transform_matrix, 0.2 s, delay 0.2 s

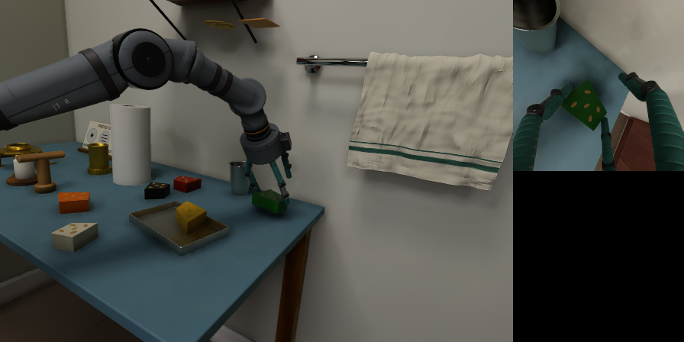R 829 -215 66, 54 -10 -84, 82 -17 55, 104. Camera 113 -524 324, 85 46 -26, 49 -87 8
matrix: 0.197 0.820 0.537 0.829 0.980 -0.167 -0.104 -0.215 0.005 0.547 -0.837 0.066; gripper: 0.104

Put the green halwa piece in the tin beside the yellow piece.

matrix: 0.197 0.821 0.536 0.769 0.980 -0.168 -0.103 -0.186 0.005 0.546 -0.838 0.096; gripper: 0.101
